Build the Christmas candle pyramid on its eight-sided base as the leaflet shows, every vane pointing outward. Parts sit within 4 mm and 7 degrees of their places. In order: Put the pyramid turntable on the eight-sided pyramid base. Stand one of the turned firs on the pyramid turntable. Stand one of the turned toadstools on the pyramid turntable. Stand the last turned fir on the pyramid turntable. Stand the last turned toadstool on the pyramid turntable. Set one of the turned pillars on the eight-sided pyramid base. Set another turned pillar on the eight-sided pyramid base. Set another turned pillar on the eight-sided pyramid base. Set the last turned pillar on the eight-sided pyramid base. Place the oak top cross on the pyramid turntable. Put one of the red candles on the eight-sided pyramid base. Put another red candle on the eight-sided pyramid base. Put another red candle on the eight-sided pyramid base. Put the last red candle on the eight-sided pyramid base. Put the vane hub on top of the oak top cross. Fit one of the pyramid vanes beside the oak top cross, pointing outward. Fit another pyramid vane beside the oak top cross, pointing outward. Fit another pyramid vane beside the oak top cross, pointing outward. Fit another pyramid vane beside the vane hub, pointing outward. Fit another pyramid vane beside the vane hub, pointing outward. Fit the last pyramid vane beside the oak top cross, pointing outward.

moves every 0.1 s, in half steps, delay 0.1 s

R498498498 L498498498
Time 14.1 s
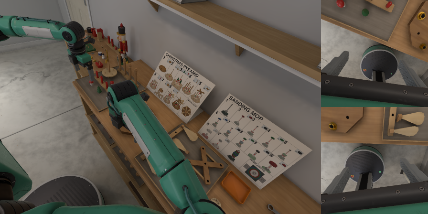C548 R486637325500600499582499442110e536593249 L421633406500600501582500442110e329591416

B504500497
B513501488
B526501477
B538502467
B546502461
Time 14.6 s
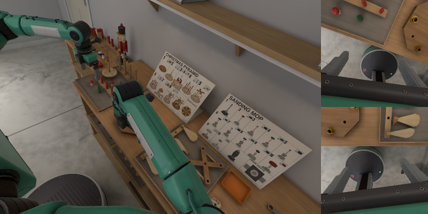C548 R492636326500600499579499438110e538593248 L431633410501600501579500438110e337591422

B548502457
B547501458
B542501462
B534501470
B522501480
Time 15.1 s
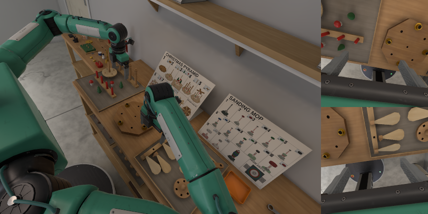C548 R515637328500600499569500427110e548593244 L466633420500600500569500427110e375591446

B510501491
hold
hold
hold
hold
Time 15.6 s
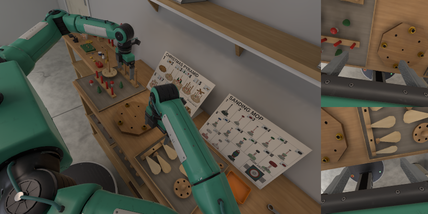C548 R517636328500600499567499426110e550593242 L471632421501600501567500426110e384590451

hold
hold
hold
hold
hold
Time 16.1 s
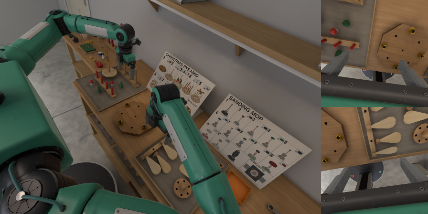C548 R518637328500600499567499426110e550593242 L472633421500600500567500426110e384591451

R502484500500502500460 L498484500500500500460
R510468499500504500460 L496466506500500500460
R542470496500514500460 L482454529500500500460
R574486494500526500469 L465452554500500500466
R593512489500534500500 L452466575
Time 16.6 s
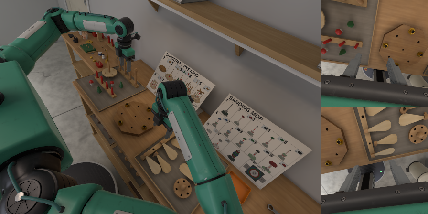C548 R524632328499600499561500421055e549591241 L469626425500600500567500426046e383589451

R597534485500536498500 L443482585
R595546481500534498500 L439496587e432508504
R595548479500534498500 L435502586e436504500
R593548479502534498500 L433504586
R593550479502534498500e497516488 L433506586
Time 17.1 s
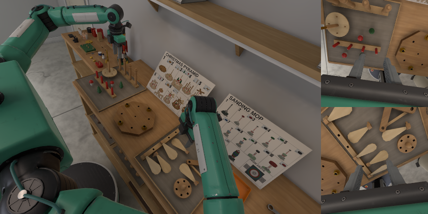C548 R550642324499600499533499405052e548597232 L454623448500600500567500426040e365589452

R591552481500532498500e498512492 L435506584
R587556481500530498500 L435506584
R575562484500528500500 L435506584
R565570488500524500500 L437510583
R549576491500518498500 L446528569
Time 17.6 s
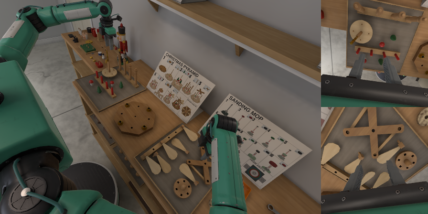C548 R573658319499600499505499400052e547602230 L437625472500600500567500426040e349593451

R537578492500512498500 L457546554
R524578493502508498500 L474548529
R514576495502506498500 L489538509
R506562496 L498518500
R502542498e503508512 L500504498
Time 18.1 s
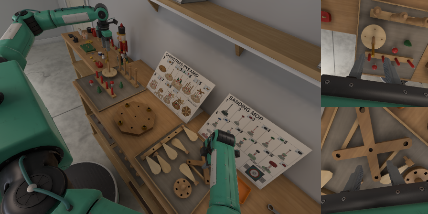C548 R581679318500600500495500400052e548609231 L429636482500600500567500426040e343598450

R500520498
hold
L498498498
hold
R498498500
hold
L498498498
R496496498 L498496496
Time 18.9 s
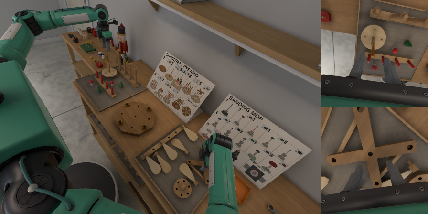C548 R581683318500600500495500400052e548610232 L429636482500600500567500426040e343598450

hold
hold
hold
L498514504e502498500
L497530510
L496542508498500500500
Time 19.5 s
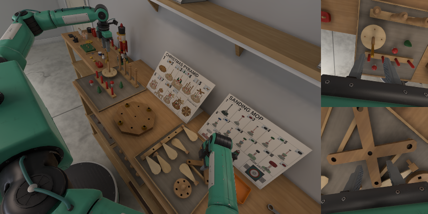C548 R581683317500600500495500400052e548610232 L429637482500600500567500426040e342598450

L498546504
L498542502
L498534498
L498518498
hold
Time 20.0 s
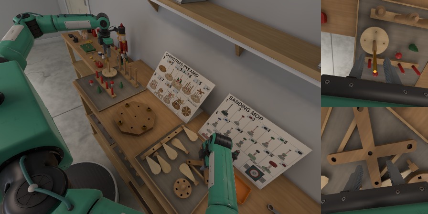C548 R581683318500600500495500400052e548610232 L429648484500600499567500426040e342601450

hold
L498498498500500500460
hold
hold
hold
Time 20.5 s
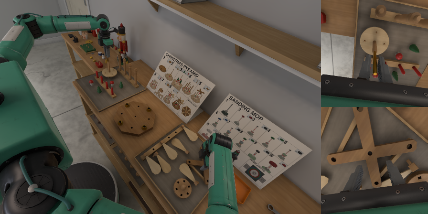C548 R581683317500600500495500400052e548610232 L429649484500600499567500426007e342602450

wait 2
L500496498
L500484498
L500468498
L498456496
L500448494
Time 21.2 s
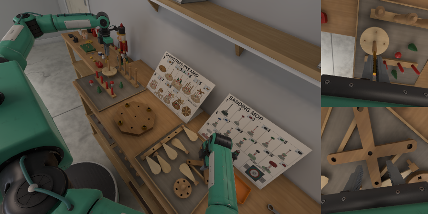C548 R581683318500600500495500400052e548610232 L429645483500600499567500426007e342601450

L511444481e516478503
L522446461
L538460436502502500500
L549476417
L555484409500502500500
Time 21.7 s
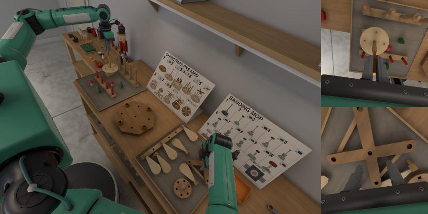C548 R581683317500600500495500400052e548610232 L435633473500600500566500425007e345596450

L555488407498504500500e550490509
L553490407e552486507
L553488407500502500500e558484505
L555488405500502500500e562490505
L557488407500504500500e570490504
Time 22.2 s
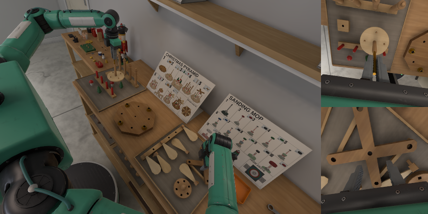C548 R581683317500600500495500400052e548610232 L451630448500600500565500424007e357593452

L555490407e574484500
L553490407500502498500
L553490407500502498500
L555492407
L555494407500502500500
